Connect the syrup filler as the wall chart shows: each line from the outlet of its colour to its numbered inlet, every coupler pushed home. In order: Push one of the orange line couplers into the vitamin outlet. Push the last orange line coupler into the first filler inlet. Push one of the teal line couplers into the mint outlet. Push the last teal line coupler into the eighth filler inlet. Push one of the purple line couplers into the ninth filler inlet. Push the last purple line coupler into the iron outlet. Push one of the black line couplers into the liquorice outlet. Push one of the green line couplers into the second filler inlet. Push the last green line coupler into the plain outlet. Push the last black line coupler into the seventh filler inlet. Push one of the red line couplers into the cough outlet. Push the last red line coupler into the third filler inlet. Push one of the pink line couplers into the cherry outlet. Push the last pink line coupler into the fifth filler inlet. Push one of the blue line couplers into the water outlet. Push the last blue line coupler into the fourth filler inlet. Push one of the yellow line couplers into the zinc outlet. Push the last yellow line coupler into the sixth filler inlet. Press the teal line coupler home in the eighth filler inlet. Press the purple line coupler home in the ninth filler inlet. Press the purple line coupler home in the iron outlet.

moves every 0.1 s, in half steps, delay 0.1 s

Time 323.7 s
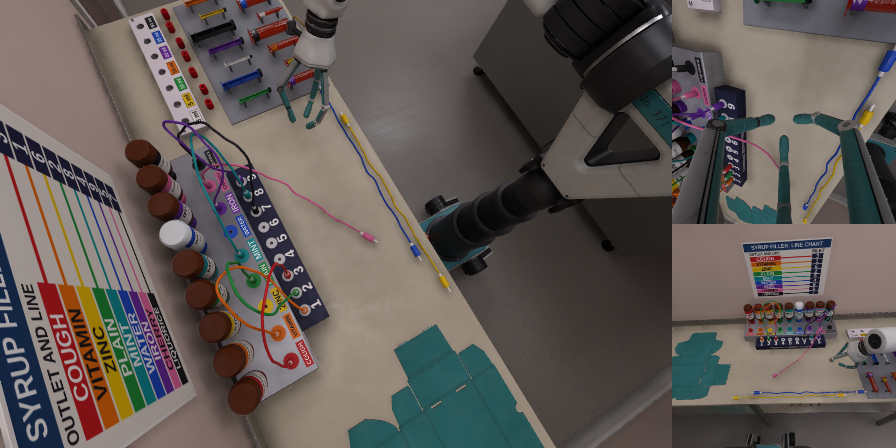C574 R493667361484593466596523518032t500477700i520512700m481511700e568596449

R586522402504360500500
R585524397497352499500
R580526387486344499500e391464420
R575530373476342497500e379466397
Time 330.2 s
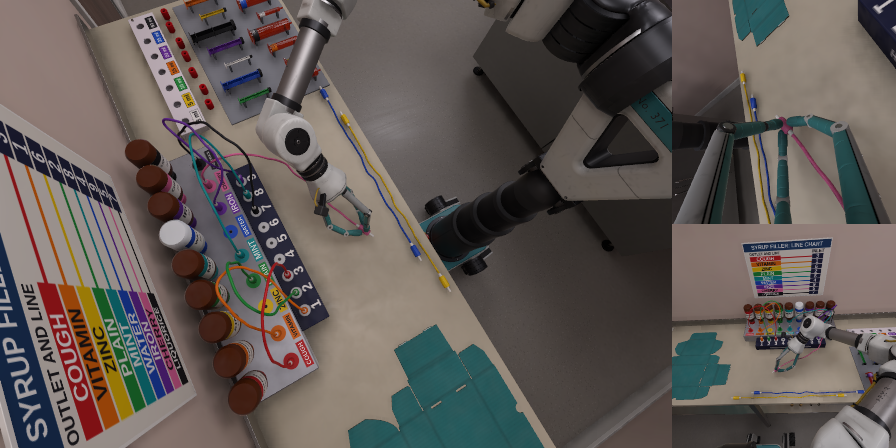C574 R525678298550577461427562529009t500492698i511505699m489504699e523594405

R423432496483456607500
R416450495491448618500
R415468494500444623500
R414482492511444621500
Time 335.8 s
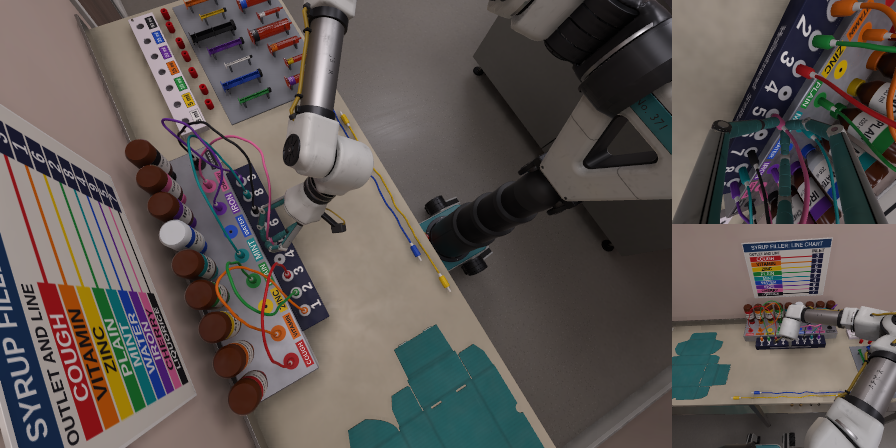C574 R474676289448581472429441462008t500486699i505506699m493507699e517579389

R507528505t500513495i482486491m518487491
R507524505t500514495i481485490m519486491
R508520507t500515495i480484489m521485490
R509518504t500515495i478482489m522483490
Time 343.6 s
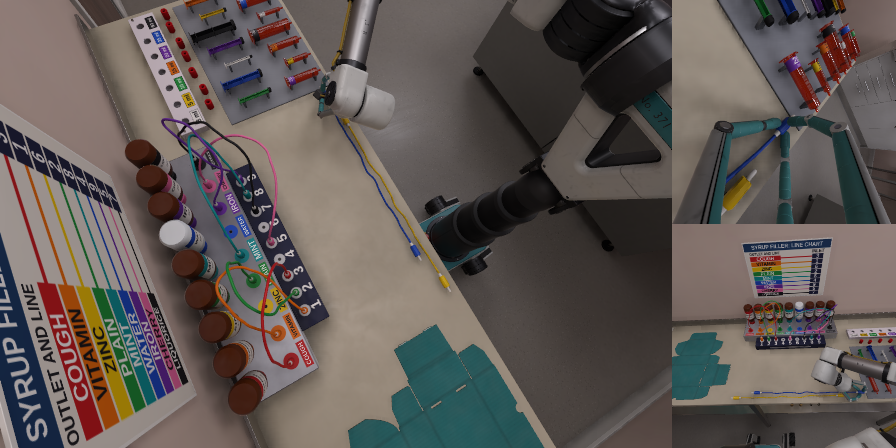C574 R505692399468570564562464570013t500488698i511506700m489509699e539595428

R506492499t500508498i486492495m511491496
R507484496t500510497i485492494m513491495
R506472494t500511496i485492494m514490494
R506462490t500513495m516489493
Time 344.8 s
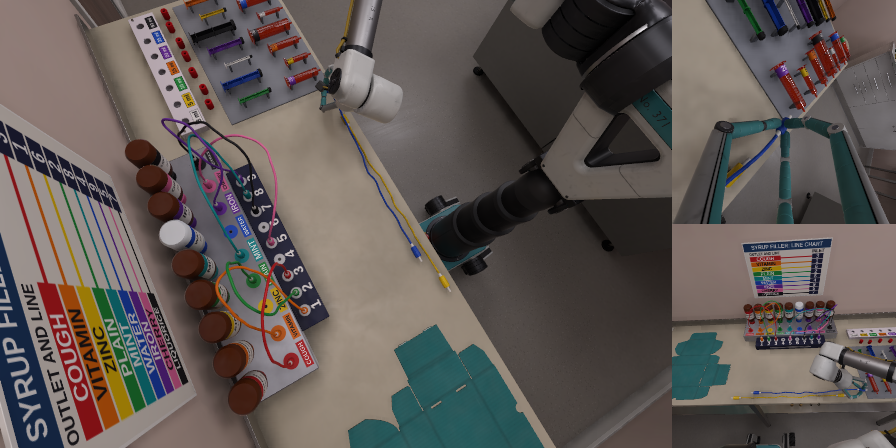C574 R506683397468570564562464570009t500489698i507503698m489509699e541593430

hold
R502488495494504506500
R501474488486508512500i496497499m511488495
R494454467471518522500
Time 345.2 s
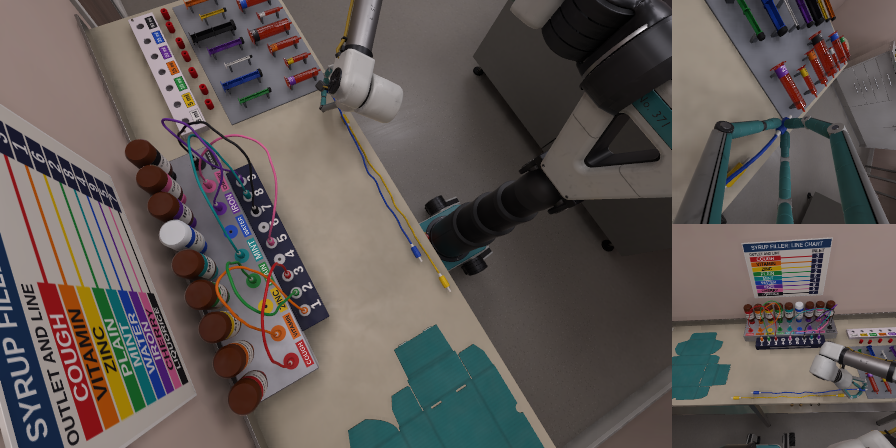C574 R506682397468570563563466570009t500489699i507503698m489508699e541593430

R486440444459528533500
R473432408441538543500
R465434380428548548500
R457448353415558548500e486480487
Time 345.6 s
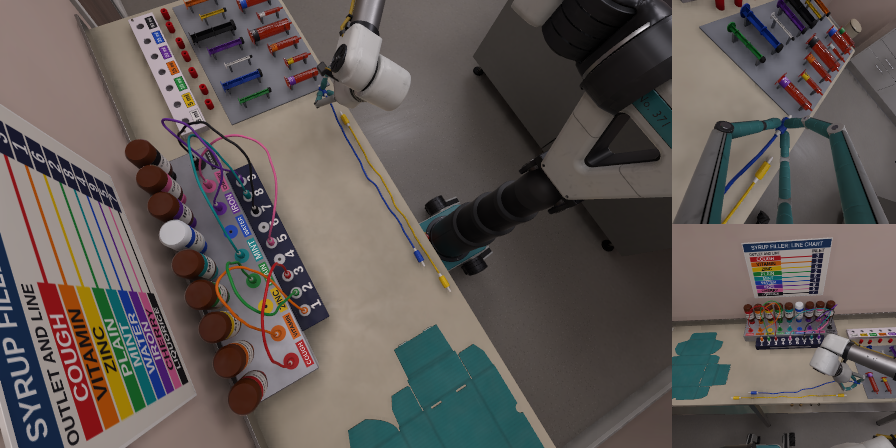C574 R503674387463577551576494564009t500488699i507503699m489508699e544591433

R451464333407566546500t500511496m512487493
R445478318399572541500t500510496i497498498m511487494
R443488310395576534500
R443492310394576523500t499512496i495496498m513486493
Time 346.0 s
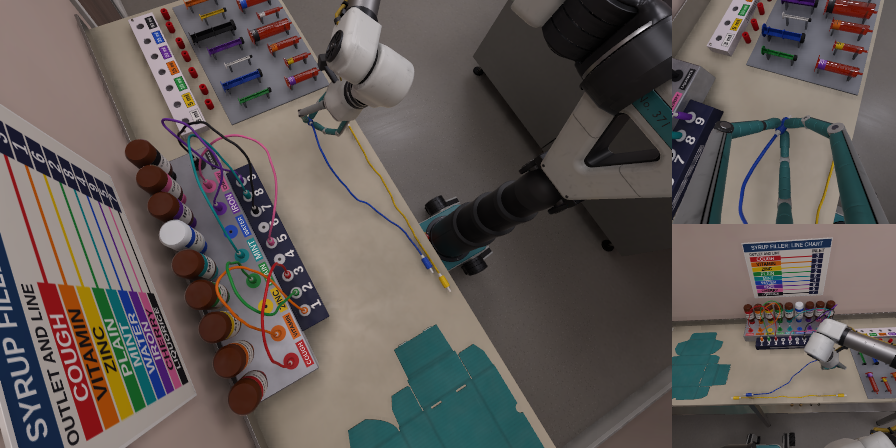C574 R495670360456587524589538526009t500488698i507503698m489508699e540588429

R445496314396574513500t499514495i493495498m515485492
R444498325401568506500m516484492e468510462
R443498340410560501500t499514495
R439498358426550497500t499514495
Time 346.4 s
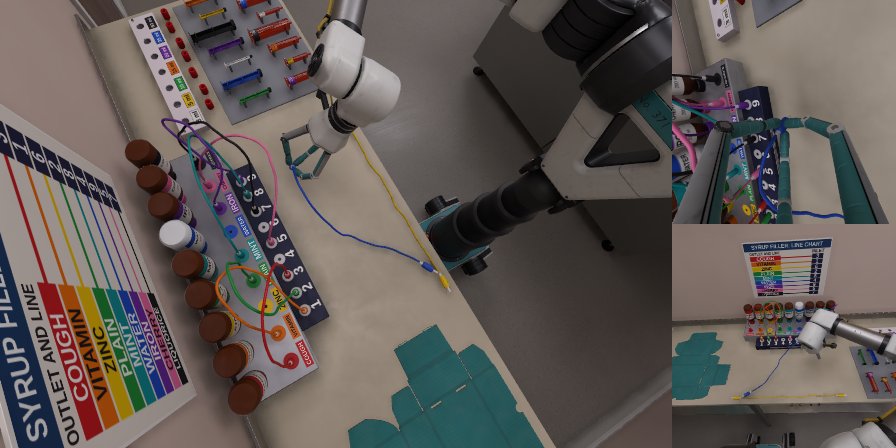C574 R485670326453588491583541462008t500488698i507502698m489508699e531589419

R432498378440538494500
R424500402460524494500
R420500423476514497500e471508454
R415498439t500513496i486493494m516489493
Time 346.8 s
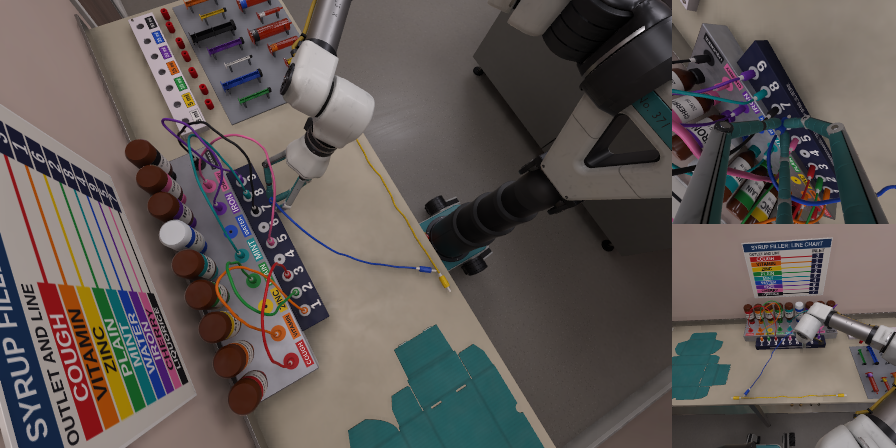C574 R475669309453585477576526440008t500488698i507502698m489508699e527591412

R415498448t500511497i489495495m514491494
R415496453t500509497i491496496m511492495
R420498457
R430496463
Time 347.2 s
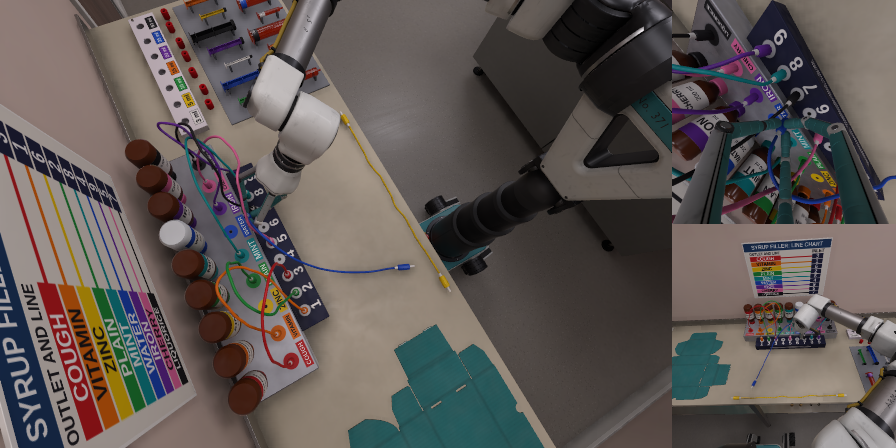C574 R460669300453585476575524438008t500489698i506503698m490509699e521592401

R444498469t500508498
R464498479
R480498488
hold
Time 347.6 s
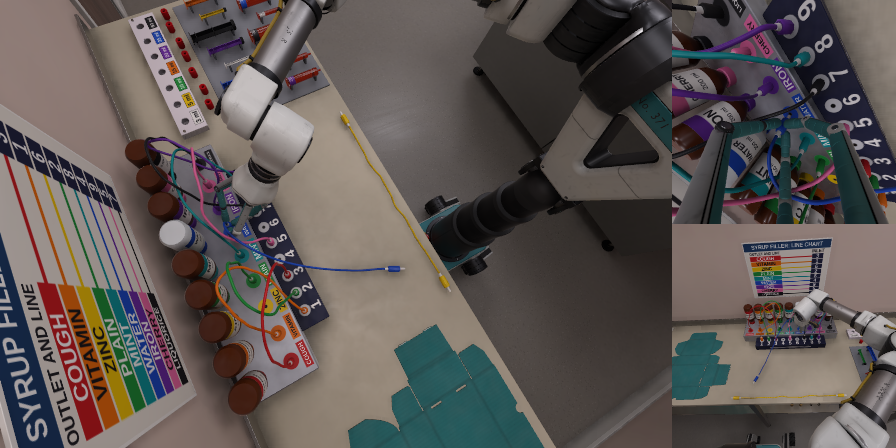C574 R452670296453585476575524438008t500489699i506503698m490509699e519593396

R499496498498500501500
hold
hold
hold
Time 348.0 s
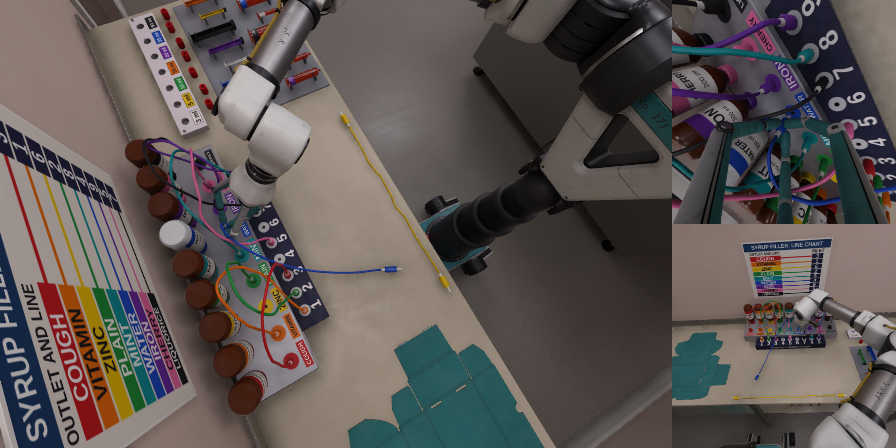C574 R452669296452584475575524438008t500489699i506503698m490509699e519593396

R502504499500506496500
R502510499498512492500
R501514497497512490500e496502488
R501514497
R504514498
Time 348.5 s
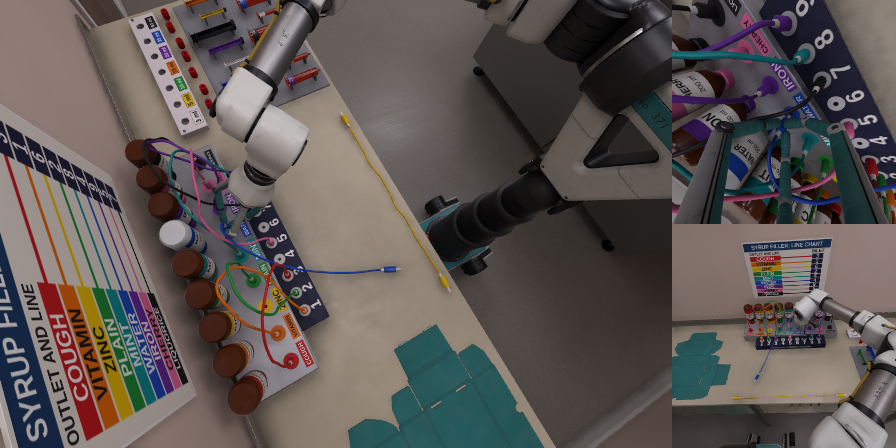C574 R451671296454586476573520434008t500489699i506503698m490509699e518593394

R504512498
R504510500
hold
R504502500t500510497i491496496m512490495
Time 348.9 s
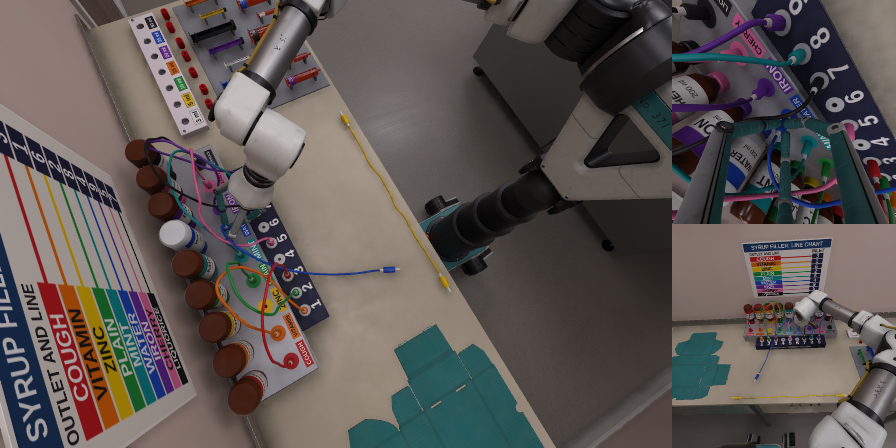C574 R451673296455586476572520434008t500489699i506502698m489509699e518594394

Rt500511496i489495495m514489494
Rt500512496i487494495m516488494
Rt500513495i487493494m517488493
Rt500515494i484491492m520486491
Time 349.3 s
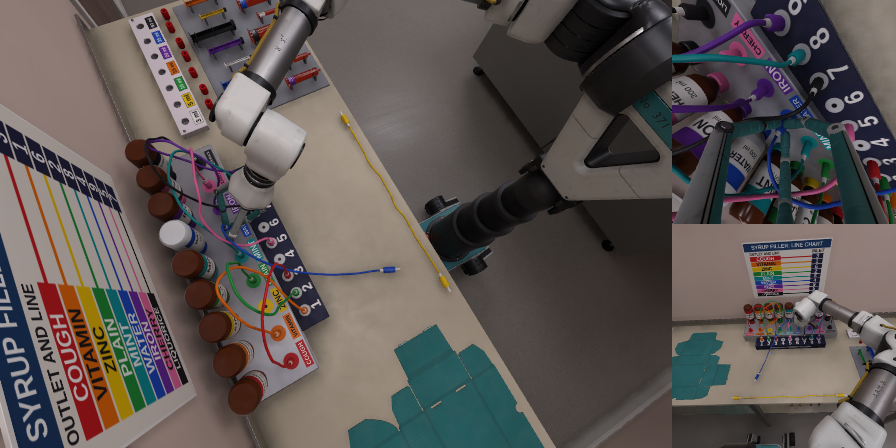C574 R451673296455586476572520434008t500489699i506502698m489509699e518594394

R504506498t500520492i478488489m526483487
R502512499t500520492m526482487
R502512499i477487488
Ri478488489
